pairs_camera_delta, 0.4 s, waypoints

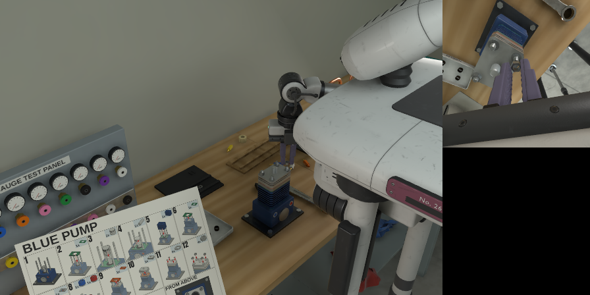R 188 34 1270, 3 84 54, 100 0 -5, 13. Base. Camera 1751, -3 -84 -54

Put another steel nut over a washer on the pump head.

position x=+1 y=+4 z=+4 rotation rx=+0.1 ry=-0.3 rz=-0.1 grip=-5
